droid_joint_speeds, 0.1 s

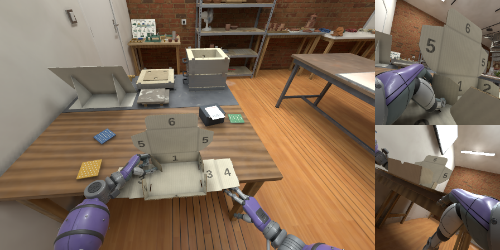R joints 23 48 -53 75 39 47 8, 391 -208 673, 59 47 -66, 62 25 74, 96, tips 15 -12 123, 24 103 125, 7 107 125, -10 40 66. L joints 34 10 3 70 99 -50 -53, 541 111 760, 23 -82 -52, -88 6 -48, 13, tips 19 -30 124, 15 -72 125, 6 -43 72, -10 -41 65. Torso joints 423. Base. Head -4 42. Camera 173 -6 1312, 74 -6 -67, -8 -100 0

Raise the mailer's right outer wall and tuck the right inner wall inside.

[-0.27, 0.31, 0.30, 0.68, 0.27, -0.30, -0.25, 0.00, 0.000, 0.000, 0.000, 0.000, 0.000, 0.000, 0.000, 0.000, 0.000, 0.000, 0.000, 0.000, 0.00, 0.00, 0.00, 0.00, 0.00, 0.00, 0.00, 0.82, 0.000, 0.000, 0.000, 0.000, 0.000, 0.000, 0.000, 0.000, 0.000, 0.000, 0.000, 0.000, 0.000, 0.000, 0.000, 0.00, 0.00, 0.00]
